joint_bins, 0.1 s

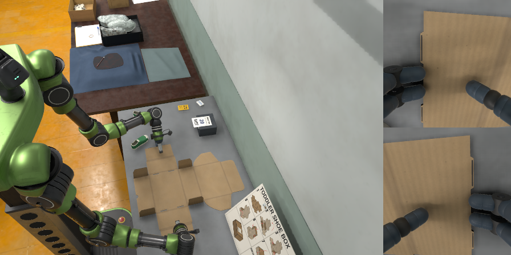R joints 21 7 79 46 -102 73, 479 -268 5, 0 15 -99, -1 -99 -15, 43, tips 0 -29 129, 12 31 131, -12 31 131. L joints 22 8 77 46 -103 72, 481 276 5, 0 -16 -99, 0 -99 16, 43, tips 0 29 129, 12 -31 131, -12 -31 131. Torso joints 702. Base. Camera 376 -738 1444, 18 61 -77, 97 -25 3

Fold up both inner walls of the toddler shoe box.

128 127 133 129 126 131 57 128 128 128 128 128 128 128 127 128 128 127 133 129 126 131 57 128 128 128 128 129 128 128 128 128 128 128 128 128
